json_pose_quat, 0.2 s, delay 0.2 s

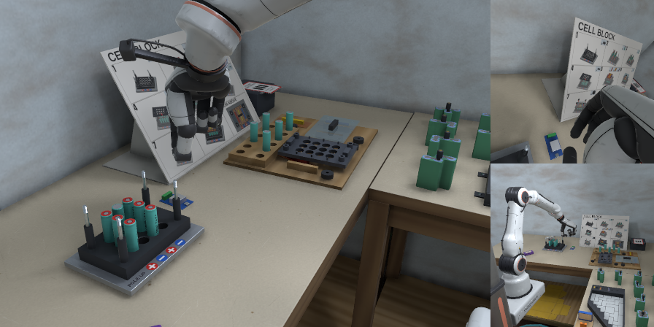R 694 -57 120, 7 10 -99, 72 -69 -1, 7, tips 25 46 155, 25 87 157, 9 62 103, -14 58 90, -31 56 81. Base. Camera 173 497 469, 51 -74 -44, -83 -56 0
{"arm": {"position": [0.694, -0.057, 0.120], "rotation": [0.030, -0.917, -0.393, -0.052], "gripper": 0.007, "thumb": [0.025, 0.046, 0.155], "index": [0.025, 0.087, 0.157], "middle": [0.009, 0.062, 0.103], "ring": [-0.014, 0.058, 0.090], "little": [-0.031, 0.056, 0.081]}, "base": [0.000, 0.000, 0.000]}

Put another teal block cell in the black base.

{"arm": {"position": [0.690, -0.162, 0.117], "rotation": [0.026, -0.915, -0.398, -0.053], "gripper": 0.006, "index": [0.025, 0.086, 0.157], "middle": [0.008, 0.062, 0.105], "ring": [-0.014, 0.057, 0.094], "little": [-0.031, 0.056, 0.084]}}
